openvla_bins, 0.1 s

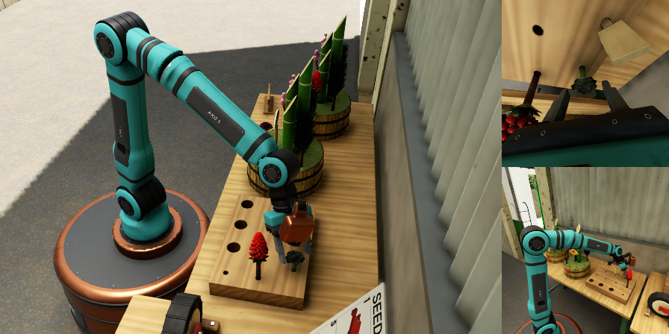R 111 217 1111, 19 96 21, 91 -25 32, 61. Camera 971, 0 -79 -62

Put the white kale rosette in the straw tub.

128 132 130 128 128 128 136
